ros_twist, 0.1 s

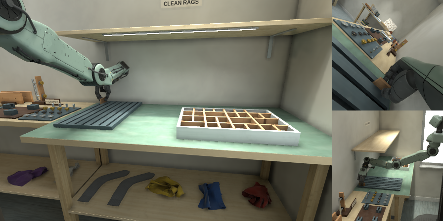R 801 186 51, 16 20 -97, -7 98 19, 16, tips 20 38 149, 30 73 150, 8 74 150, -13 48 80. Base. Camera -255 -464 295, 94 19 -28, 19 -98 -2

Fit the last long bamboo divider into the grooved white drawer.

twist: {linear: {x: 0.000, y: 0.000, z: 0.000}, angular: {x: 0.00, y: 0.00, z: 0.00}}
gripper: {position: 0.008}
thumb: {thumb_x: 0.000, thumb_y: 0.010, thumb_z: 0.000}
index: {index_x: 0.000, index_y: -0.020, index_z: 0.000}
middle: {middle_x: 0.000, middle_y: -0.020, middle_z: 0.000}
ring: {ring_x: 0.000, ring_y: 0.000, ring_z: 0.000}
cmd_vel: {linear: {x: 0.000, y: 0.000}, angular: {z: 0.00}}
